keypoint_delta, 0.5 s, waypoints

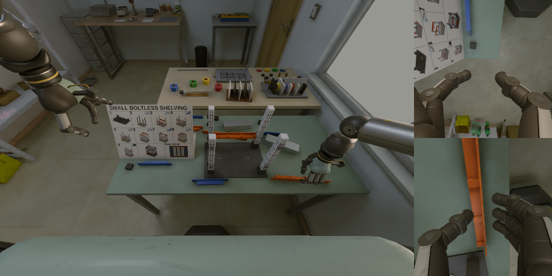R 469 637 273, 0 100 -9, -6 -9 -99, 26, tips 0 -23 145, 23 21 147, 0 21 147, -23 21 147. L -370 322 303, 0 100 -1, -4 -1 -100, 34, tips 0 27 145, 23 -102 129, 0 -25 146, -23 -101 131. Base. Head 0 52. Camera 1442, 0 79 62, 100 0 0

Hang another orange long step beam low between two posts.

R499502501499499496500500505t500502500i500499500m500498500r500498500 L500500500500500495500500504t500499500i500500500m500500500r500498498 B500500500
